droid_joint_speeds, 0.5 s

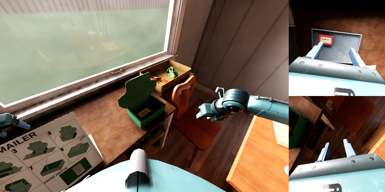R joints 62 77 -77 126 58 -71 59, 416 -323 182, 37 -4 -93, -10 -99 0, 43. L joints 79 85 -101 73 93 -55 12, 408 639 134, 22 9 -97, 41 -91 0, 83. Torso joints 460. Base. Camera 112 -4 614, 74 -3 -67, -4 -100 0

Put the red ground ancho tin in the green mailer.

[0.00, 0.00, 0.00, 0.00, 0.00, 0.00, 0.00, 0.61, -0.12, -0.05, -0.01, -0.33, 0.23, 0.09, -0.22, 0.24, 0.000, 0.000, 0.000, 0.000]
